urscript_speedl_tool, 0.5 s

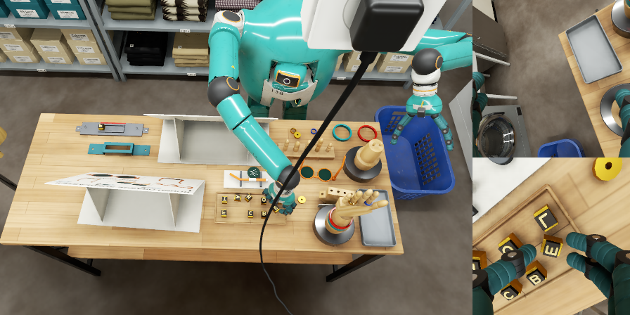R 158 1139 392, 0 100 1, 83 0 -56, 30, tips 0 -24 145, 12 23 146, -12 23 146. L 559 896 503, 16 76 -63, -82 46 35, 126, tips 0 75 145, 12 -74 147, -12 -74 147. Base. Camera 2066, 1 89 45, 100 -1 0

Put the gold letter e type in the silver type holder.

speedl(in_tool([-0.001, 0.000, 0.037, 0.00, 0.00, 0.00]), a=5) # right
rq_move(195) # right
set_thumb([0.000, 0.000, 0.000]) # right
set_index([0.000, 0.000, 0.000]) # right
set_middle([0.000, 0.000, 0.000]) # right
speedl(in_tool([0.000, 0.000, 0.000, 0.00, 0.00, 0.00]), a=5) # left
rq_move(0) # left
set_thumb([0.000, 0.000, 0.000]) # left
set_index([0.000, 0.000, 0.000]) # left
set_middle([0.000, 0.000, 0.000]) # left
set_base([0.000, 0.000, 0.000])
